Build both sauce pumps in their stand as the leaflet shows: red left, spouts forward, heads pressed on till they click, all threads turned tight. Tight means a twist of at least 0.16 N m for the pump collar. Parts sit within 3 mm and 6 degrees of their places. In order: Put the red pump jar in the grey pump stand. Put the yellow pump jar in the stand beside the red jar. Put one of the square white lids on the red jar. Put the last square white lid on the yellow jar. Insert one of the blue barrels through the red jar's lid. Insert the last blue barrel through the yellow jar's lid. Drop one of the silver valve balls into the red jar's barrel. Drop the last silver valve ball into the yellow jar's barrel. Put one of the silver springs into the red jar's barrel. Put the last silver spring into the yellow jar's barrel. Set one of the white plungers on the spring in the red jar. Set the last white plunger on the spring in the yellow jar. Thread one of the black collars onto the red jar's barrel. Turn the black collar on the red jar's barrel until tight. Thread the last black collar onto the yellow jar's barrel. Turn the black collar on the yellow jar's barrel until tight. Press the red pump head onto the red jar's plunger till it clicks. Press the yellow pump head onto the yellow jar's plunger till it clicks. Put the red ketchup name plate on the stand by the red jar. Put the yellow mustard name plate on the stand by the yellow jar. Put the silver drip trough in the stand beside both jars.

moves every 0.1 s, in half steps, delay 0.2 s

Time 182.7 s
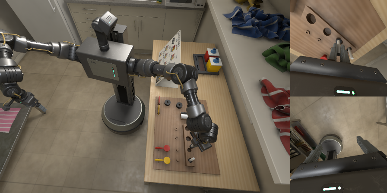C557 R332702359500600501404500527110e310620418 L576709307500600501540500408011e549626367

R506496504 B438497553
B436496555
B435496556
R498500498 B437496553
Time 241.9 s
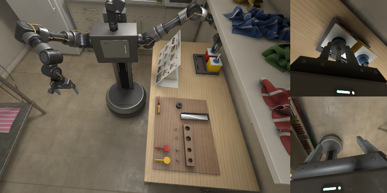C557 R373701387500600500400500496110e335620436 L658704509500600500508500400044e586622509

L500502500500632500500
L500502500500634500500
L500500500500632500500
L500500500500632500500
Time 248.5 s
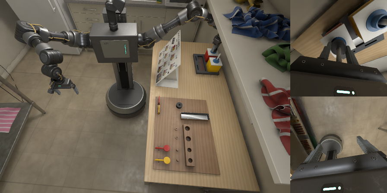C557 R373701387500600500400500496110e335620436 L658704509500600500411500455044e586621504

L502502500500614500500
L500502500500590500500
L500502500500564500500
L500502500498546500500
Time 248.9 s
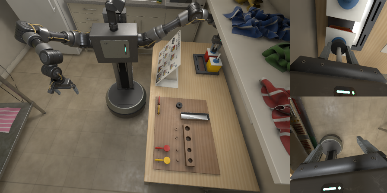C557 R373701387500600500400500496110e335620436 L658705509500600500403500522044e587622502

L500502500498540500500
L500502500500540500500
L500502500500540500500
L500502500500540500500
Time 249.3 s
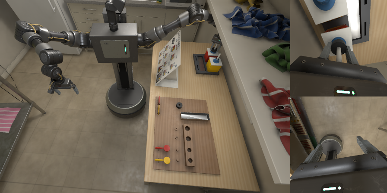C557 R373701387500600500400500496110e335620436 L658705509500600500418500557044e588624501

L500502500500540500500
L500502500500540500500
L500502500500542500500
L500502500498542500500
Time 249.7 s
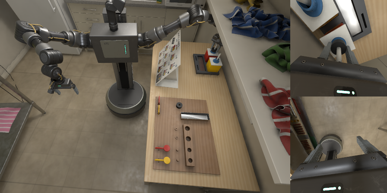C557 R373701387500600500400500496110e335620436 L658705509500600500436500577044e588625500

L500502500498542500500
L500502500500542500500
L500502500500540500500
L500500500500498500500
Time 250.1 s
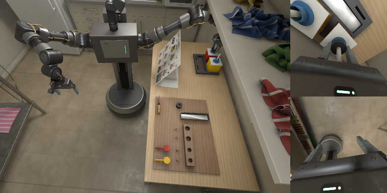C557 R373701387500600500400500496110e335620436 L658705509500600500460500592044e589626500

hold
hold
hold
hold
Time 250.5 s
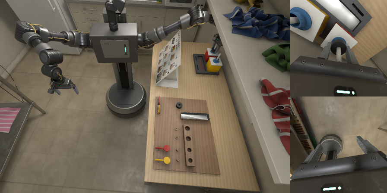C557 R373701387500600500400500496110e335620436 L658705509500600500466500594044e589627500

L500500500500492500500
L500500500500486500510
L500500500500488500500
hold
hold
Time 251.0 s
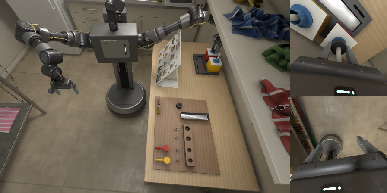C557 R373701387500600500400500496110e335620436 L658705509500600500460500592044e589626500

L500498500500492500500
L500492500500450500500
L500484500500404500500
L500478500500374500500
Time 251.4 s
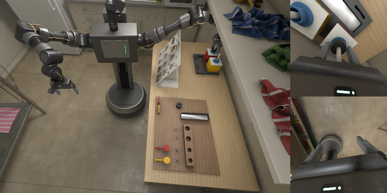C557 R374701387500600500400500496110e335620436 L658705509500600500458500591054e589626500

L498476500500368500500
L498478500500368498500
L500480500500368498500
L500478500500368500500
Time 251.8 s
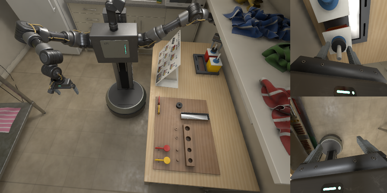C557 R373701387500600500400500496110e335620436 L658701509500600500408499539054e586622503

L500478500500370500500
L500478500500368500500
L500478500500368500500
L500478500500366500500
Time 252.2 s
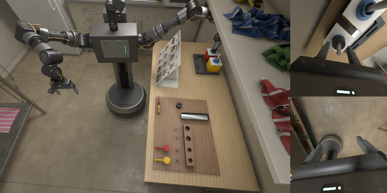C557 R373701387500600500400500496110e335620436 L658697509500600500411500454054e584619505

L500478500502368500500
L500480500502368500500
L500480500500368500500
L500480500500368500500
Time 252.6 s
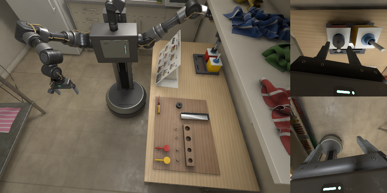C557 R373701387500600500400500496110e335620436 L658693509500600500480500402054e583618507

L500478500500370500500
L498478500500368502500
L498480500500368502500
L500480502500368502500
